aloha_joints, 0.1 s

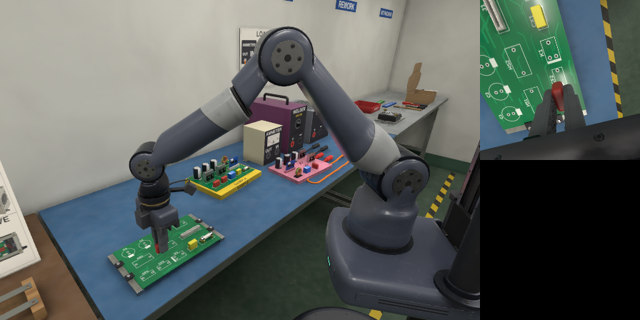R joints -16 53 70 0 57 138, 579 150 80, 0 0 -100, -85 53 0, 12. Torso joints 493. Base. Camera 285 620 540, 19 -89 -41, -98 -21 1
[-0.280, 0.921, 1.224, 0.000, 0.992, 2.405, 0.11, 0.493, 0.000, 0.000, 0.000]

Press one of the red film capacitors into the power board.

[-0.282, 0.968, 1.227, 0.003, 0.937, 2.405, 0.00, 0.493, 0.000, 0.000, 0.000]
